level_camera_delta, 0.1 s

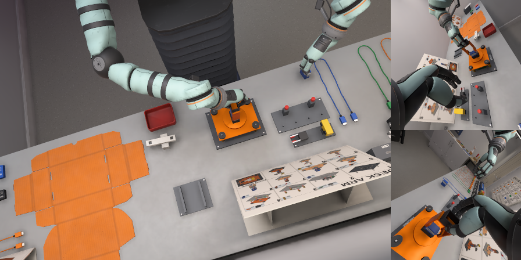R -17 930 414, -1 100 4, 96 0 27, 21, tips 13 21 104, 20 55 105, 6 55 106. L 216 879 507, 0 100 0, 66 1 75, 28, tips 13 -19 104, 20 -60 106, 5 -59 105. Base. Camera 1124, -14 93 33, 99 15 0

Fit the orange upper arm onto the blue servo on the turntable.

R501502500500500500485t501520494i499491497m499489496 L500500500500500500501t500501500i500500500m500500500 B500500500
